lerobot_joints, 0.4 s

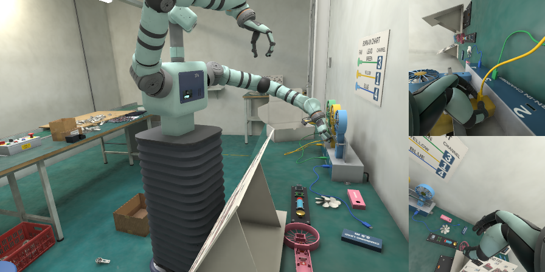R joints 137 53 -93 104 -112 99 -125, 429 -54 514, 0 0 -100, 99 -15 0, 35, tips 12 15 104, 18 63 106, 4 63 105. L joints 54 59 -67 64 -65 34 65, 614 337 103, 58 14 -81, -18 98 4, 3, tips 17 -27 91, 16 -48 91, 6 -38 53. Torso joints 321. Base. Camera 761 -918 485, -55 79 -27, 83 55 -7
{"right_j1.pos": 136.7, "right_j2.pos": 53.1, "right_j3.pos": -92.6, "right_j4.pos": 104.3, "right_j5.pos": -111.7, "right_j6.pos": 99.2, "right_j7.pos": -124.9, "right_grip.pos": 44, "right_thumb_x.pos": 12.3, "right_thumb_y.pos": 15.0, "right_thumb_z.pos": 104.3, "right_index_x.pos": 18.0, "right_index_y.pos": 62.8, "right_index_z.pos": 105.6, "right_middle_x.pos": 3.7, "right_middle_y.pos": 63.0, "right_middle_z.pos": 105.2, "left_j1.pos": 54.5, "left_j2.pos": 59.0, "left_j3.pos": -67.4, "left_j4.pos": 63.8, "left_j5.pos": -64.7, "left_j6.pos": 34.2, "left_j7.pos": 65.0, "left_grip.pos": 4, "left_thumb_x.pos": 17.0, "left_thumb_y.pos": -27.4, "left_thumb_z.pos": 90.7, "left_index_x.pos": 15.7, "left_index_y.pos": -47.9, "left_index_z.pos": 91.1, "left_middle_x.pos": 5.7, "left_middle_y.pos": -37.9, "left_middle_z.pos": 52.5, "t1.pos": 320.8, "forward.pos": 0.0, "left.pos": 0.0, "turn_left.pos": 0.0}

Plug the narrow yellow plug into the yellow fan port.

{"right_j1.pos": 136.6, "right_j2.pos": 52.9, "right_j3.pos": -92.6, "right_j4.pos": 104.0, "right_j5.pos": -111.7, "right_j6.pos": 99.2, "right_j7.pos": -125.0, "right_grip.pos": 44, "right_thumb_x.pos": 12.5, "right_thumb_y.pos": 14.8, "right_thumb_z.pos": 103.9, "right_index_x.pos": 18.0, "right_index_y.pos": 62.4, "right_index_z.pos": 105.6, "right_middle_x.pos": 3.8, "right_middle_y.pos": 63.1, "right_middle_z.pos": 105.1, "left_j1.pos": 55.0, "left_j2.pos": 57.9, "left_j3.pos": -67.1, "left_j4.pos": 61.2, "left_j5.pos": -64.2, "left_j6.pos": 36.6, "left_j7.pos": 63.5, "left_grip.pos": 0, "left_thumb_x.pos": 16.9, "left_thumb_y.pos": -42.5, "left_thumb_z.pos": 82.6, "left_index_x.pos": 18.5, "left_index_y.pos": -33.8, "left_index_z.pos": 83.3, "left_middle_x.pos": 5.6, "left_middle_y.pos": -37.9, "left_middle_z.pos": 52.4, "t1.pos": 320.9, "forward.pos": 0.0, "left.pos": 0.1, "turn_left.pos": 0.0}
